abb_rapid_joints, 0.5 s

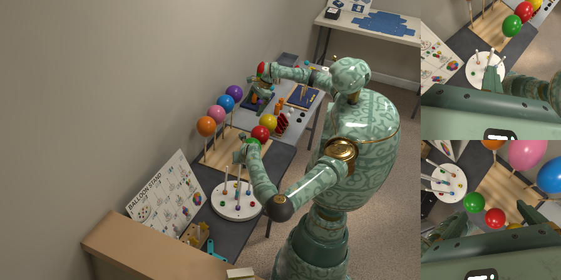R joints 60 55 -45 116 111 -110 44, 469 -245 345, 28 24 -93, 66 -75 0, 109. L joints 79 64 -82 126 103 -57 5, 413 141 326, 23 -61 -76, -94 -35 0, 0. Torso joints 409. Base. Camera 161 1460 1497, 23 -75 -62, -95 -32 4
T_ROB_R: MoveAbsJ [59.6,55.1,-44.7,115.9,111.0,-110.4,44.4], vmax, fine, tool0;
T_ROB_R: g_MoveTo 109.1;
T_ROB_L: MoveAbsJ [79.4,63.7,-82.3,126.3,103.0,-57.4,5.4], vmax, fine, tool0;
T_ROB_L: g_MoveTo 0.0;
Set_torso [409.1];
Set_base [0.0,0.0,0.0];

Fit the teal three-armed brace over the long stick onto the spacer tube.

T_ROB_R: MoveAbsJ [59.5,55.1,-44.7,115.8,111.0,-110.4,44.3], vmax, fine, tool0;
T_ROB_L: MoveAbsJ [68.0,76.8,-84.8,130.8,83.5,-44.4,11.6], vmax, fine, tool0;
T_ROB_L: g_MoveTo 15.0;
Set_base [-0.1,0.1,0.0];
